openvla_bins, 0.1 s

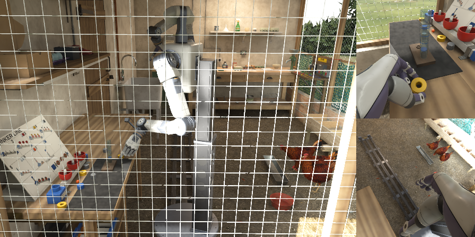R -142 -409 1982, -34 82 47, 81 1 58, 96, tips 15 -12 123, 21 106 124, 4 106 125, -13 107 122, -28 104 102. L -325 211 1623, -58 80 16, -5 -23 97, 20, tips 15 -21 125, 15 -69 126, 6 -44 75, -10 -40 66, -22 -39 60. Base. Camera 1571, 1 -95 -31

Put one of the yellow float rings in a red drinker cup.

128 128 128 128 128 128 255 128 128 128 128 128 128 128 128 128 128 128 128 128 128 128 128 127 128 128 128 128 11 128 125 128 129 131 127 128 128 127 128 128 127 128 128 127 128 128 128
